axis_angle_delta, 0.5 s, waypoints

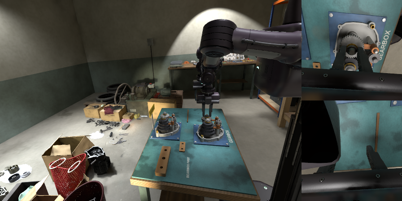R 383 -179 146, 0 0 -100, 100 1 0, 60. L 364 -17 115, 0 0 -100, -100 0 0, 23. Base. Camera 439 776 508, 27 -90 -35, -96 -25 -10

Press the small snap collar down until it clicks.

right position: 0.0 0.0 0.0; rotation: -0.02 1.00 0.05 0.1
left position: -0.1 0.1 0.3; rotation: 0.06 -0.99 -0.09 0.1; gripper: 6.0
base: 0.0 0.0 0.0
